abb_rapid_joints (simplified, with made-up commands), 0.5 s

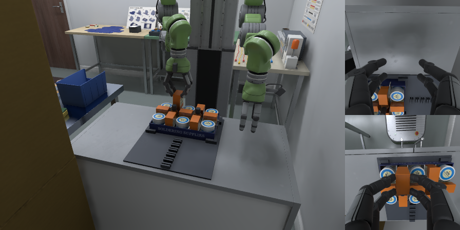R joints -23 -14 50 82 110 160 44, 425 -49 128, 0 0 -100, 1 100 0, 26, tips 19 -20 146, 18 22 146, -18 22 146, -18 -20 146. L joints 5 -2 63 41 135 127 -51, 543 236 105, 0 -1 -100, 100 -2 0, 69, tips 19 43 146, 18 -43 146, -18 -43 147, -18 43 147. Torso joints 774. Base. Camera 1272 188 522, -83 -26 -50, -29 96 -1
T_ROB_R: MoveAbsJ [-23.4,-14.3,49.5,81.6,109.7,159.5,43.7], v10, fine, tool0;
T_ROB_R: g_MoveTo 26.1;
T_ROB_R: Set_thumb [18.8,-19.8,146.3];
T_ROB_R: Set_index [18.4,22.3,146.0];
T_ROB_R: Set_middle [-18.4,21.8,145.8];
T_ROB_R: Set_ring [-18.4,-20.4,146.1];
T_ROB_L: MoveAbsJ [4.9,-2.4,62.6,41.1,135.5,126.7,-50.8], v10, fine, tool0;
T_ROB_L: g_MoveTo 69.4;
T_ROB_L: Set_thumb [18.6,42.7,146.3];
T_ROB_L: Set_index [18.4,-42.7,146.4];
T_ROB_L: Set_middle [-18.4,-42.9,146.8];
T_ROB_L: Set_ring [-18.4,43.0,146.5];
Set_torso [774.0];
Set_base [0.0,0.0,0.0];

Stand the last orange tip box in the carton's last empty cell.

T_ROB_R: MoveAbsJ [-23.3,-13.3,46.8,83.0,111.3,157.8,45.1], v30, fine, tool0;
T_ROB_R: g_MoveTo 11.6;
T_ROB_R: Set_thumb [18.8,-7.3,141.7];
T_ROB_R: Set_index [18.4,3.9,139.4];
T_ROB_R: Set_middle [-18.4,4.7,140.1];
T_ROB_R: Set_ring [-18.4,-3.0,139.8];
T_ROB_L: MoveAbsJ [5.2,-2.2,62.2,41.1,135.6,126.1,-50.6], v10, fine, tool0;
T_ROB_L: g_MoveTo 69.8;
T_ROB_L: Set_thumb [18.6,42.9,146.3];
T_ROB_L: Set_index [18.4,-43.2,146.4];
T_ROB_L: Set_middle [-18.4,-43.1,146.4];
T_ROB_L: Set_ring [-18.4,43.3,146.5];
Set_base [0.1,0.1,0.0];
